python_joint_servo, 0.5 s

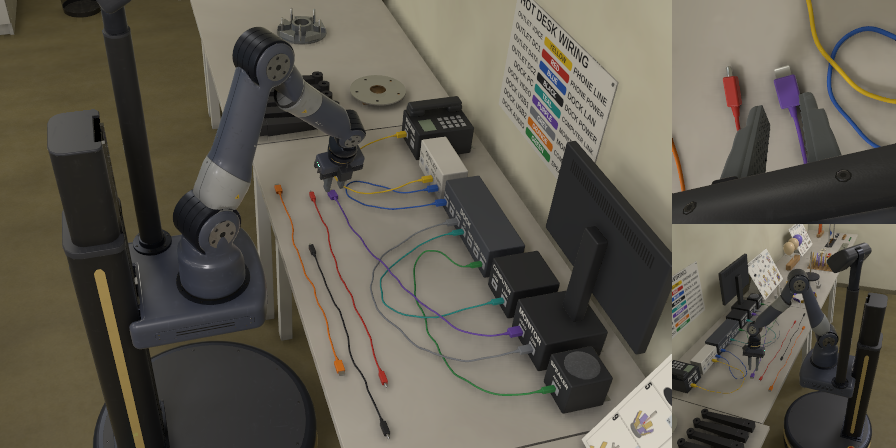R joints -24 31 103 26 44 -93, 400 227 50, -4 31 -95, 99 16 1, 27. Torso joints 383. Base. Camera -38 -1305 1280, 21 73 -65, 96 -26 2
arm.servo_j([-0.422, 0.537, 1.798, 0.452, 0.762, -1.630])
arm.gripper.move(0.027)
torso.move(0.383)
base.move(0.000, 0.000, 0.000)

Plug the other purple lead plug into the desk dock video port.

arm.servo_j([-0.440, 0.623, 1.797, 0.498, 0.682, -1.659])
